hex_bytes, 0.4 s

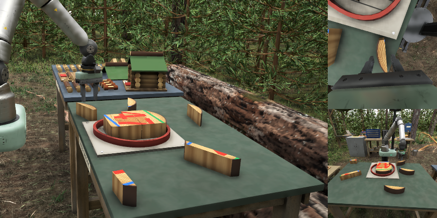R -317 397 1502, 0 100 0, -75 0 -66, 49. Base. Camera 497, 1 28 96, 100 -4 0

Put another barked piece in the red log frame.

7567DE81F8067FB7E28ED800800800
